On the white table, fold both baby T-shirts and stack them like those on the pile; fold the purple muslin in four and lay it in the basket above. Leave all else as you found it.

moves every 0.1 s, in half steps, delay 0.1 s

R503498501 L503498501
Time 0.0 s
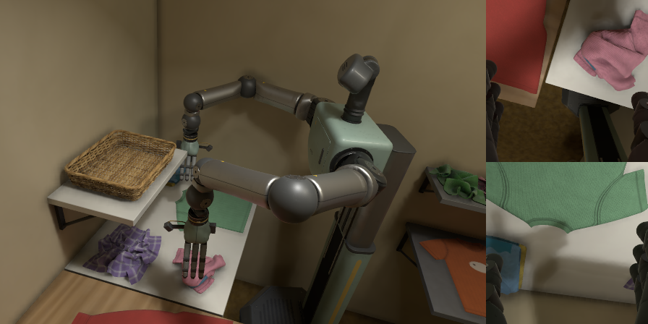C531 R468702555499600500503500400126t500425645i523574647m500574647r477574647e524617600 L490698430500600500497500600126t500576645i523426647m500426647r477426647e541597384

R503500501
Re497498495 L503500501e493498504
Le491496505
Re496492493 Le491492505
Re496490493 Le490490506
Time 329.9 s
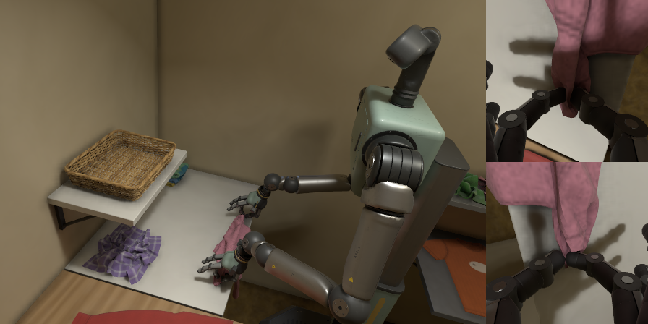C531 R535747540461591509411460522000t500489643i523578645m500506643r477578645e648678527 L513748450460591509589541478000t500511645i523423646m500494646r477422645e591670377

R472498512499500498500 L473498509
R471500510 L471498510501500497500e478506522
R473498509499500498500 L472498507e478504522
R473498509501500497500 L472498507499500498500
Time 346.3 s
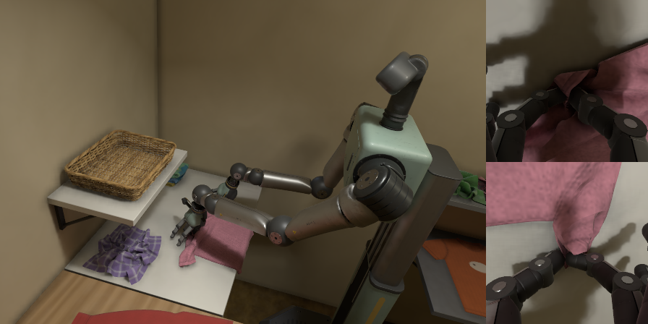C531 R505748549470595507408469523000t500489643i523578645m500506643r477578645e613694532 L480750504487598511575503566000t500510645i523420644m500493646r477422645e558677443

hold
R497490502501500502500 L500496496500500504500
R493482504502500503500 L496486498502500508500
R492476502502500503500 L493476500503498510500
R492476502502500503500 L493472500503500510500
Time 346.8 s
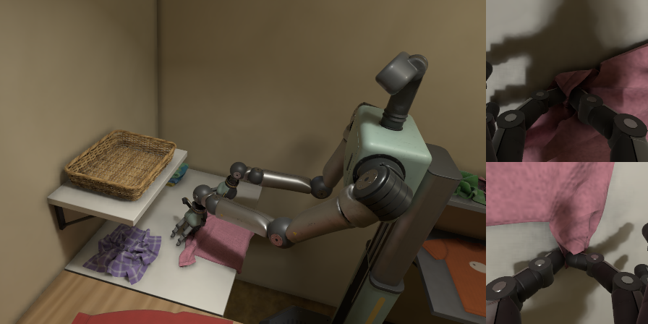C531 R504746549469595508408468523000t500489643i523578645m500506643r477578645e612694532 L480749504484598512575504566000t500510645i523423645m500493646r477422645e559678442

R491476505502500503500 L495472499502500508500
R492478507501500506500 L495472499502500508500
R491478505 L493472500502500511500
R493478504502500503500 L493474500502500511500
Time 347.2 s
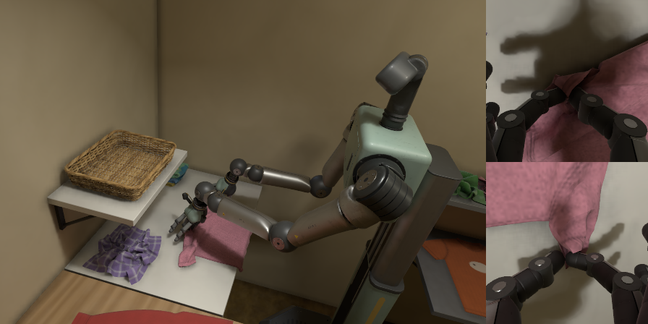C531 R502741551466594509409465522000t500489643i523578645m500506643r477578645e612694533 L478743505478596514574508567000t500510645i523423645m500493646r477422645e561680440

R487478505502500503500 L488476503503500510500
R483480510501500506500 L481476504503500510500
R481482511 L479476503503500512500
R483482510502500503500 L479476503503500512500
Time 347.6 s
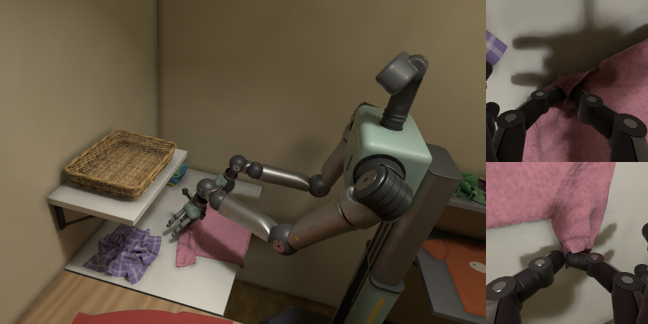C531 R499737552463592509410461522000t500489643i523578645m500506643r477578645e610693533 L475738505470594516574512567000t500510645i523423645m500493646r477422645e560681438

R482480508503500505500 L479474503503500512500
R483482510501500506500 L481474504504500511500
R490488506 L489484502502500508500
L497494499
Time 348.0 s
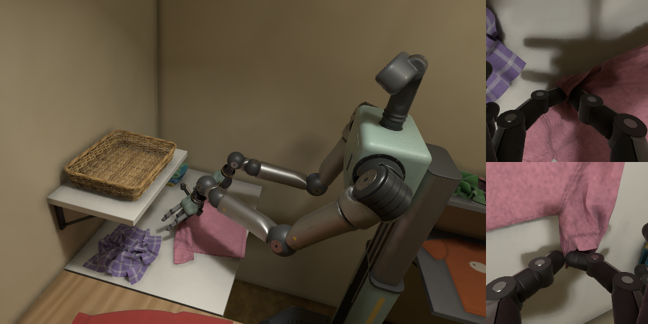C531 R494733555459591510412458521000t500489643i523578645m500506643r477578645e607692534 L470733507462591518572517567000t500510645i523423645m500493646r477422645e559680436

hold
hold
hold
hold
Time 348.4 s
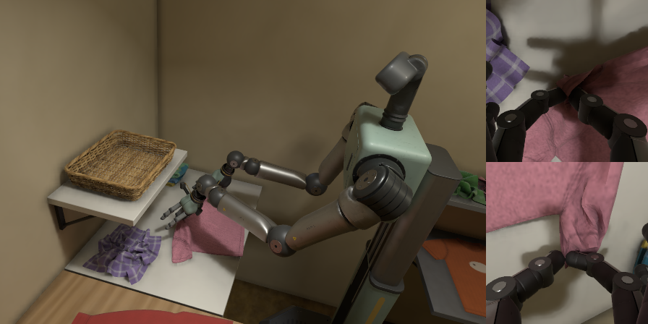C531 R494733555459591510412458521000t500489643i523578645m500506643r477578645e607692534 L469733507461590518572518567000t500510645i523423645m500493646r477422645e559680436

hold
R502498496
hold
hold
L502498499
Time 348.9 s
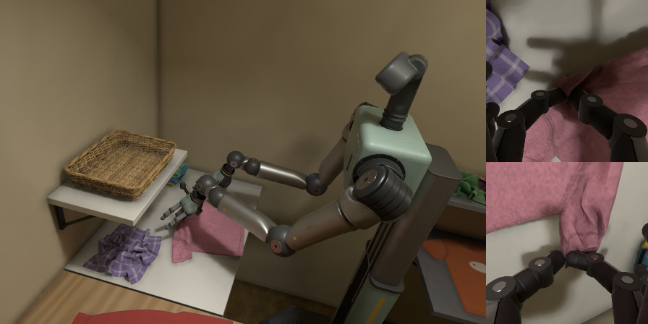C531 R494733555459591510412458521000t500489643i523578645m500506643r477578645e607692534 L469733507461590518572518567000t500510645i523423645m500493646r477422645e559680436

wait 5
R510510501498500497500 L497512506500498496500
R519522505499500494500 L491528512499496494500
R522530506499500494500 L489534518498496492500
R522530506499500494500 L491532517499496491500
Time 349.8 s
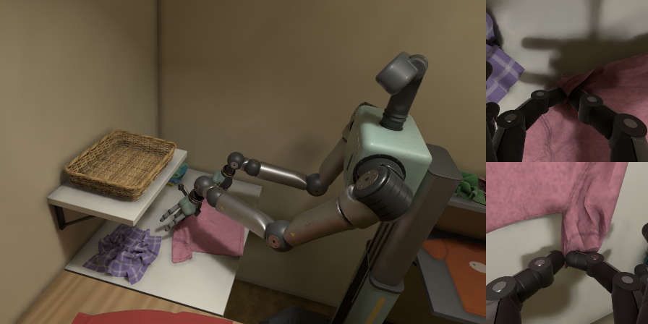C531 R496736555462592510411460522000t500489643i523578645m500506643r477578645e607692534 L467737508464592516571516568000t500510645i523423645m500493646r477422645e557678439

R515526503499500494500 L494526510499496491500
R509522499499502494500 L496526505498498492500
R504518500499502494500 L498524504499500494500
R504520500499500494500 L497526502499498494500
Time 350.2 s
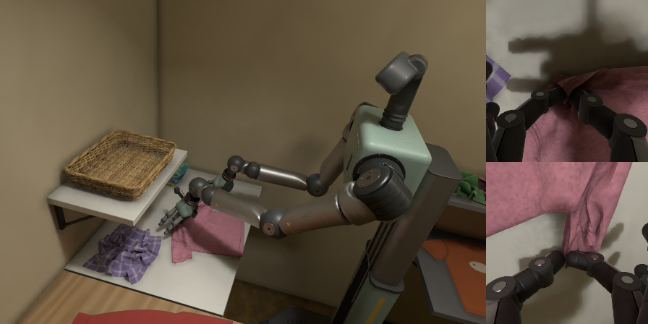C531 R499742556466594509409465523000t500489643i523578645m500506643r477578645e608693534 L466743511469594514571513569000t500510645i523423645m500493646r477422645e552672445

R504520500499500494500 L498526504499498494500
R504520500499500494500 L499522505499498494500
R503510498 L501512502500500496500
R503502498
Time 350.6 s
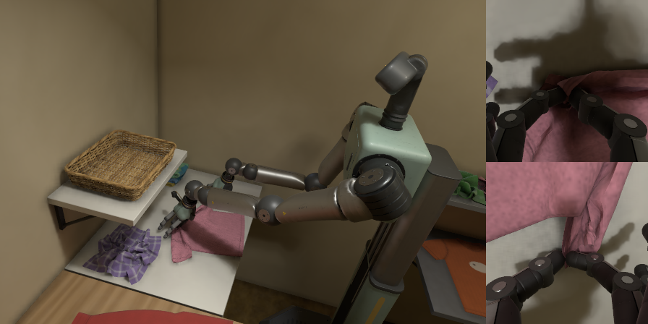C531 R499747556470595508408469523000t500489643i523578645m500506643r477578645e606692534 L464749512474596513570510570000t500510645i523423645m500493646r477422645e548664451

L504498495
hold
hold
hold
hold
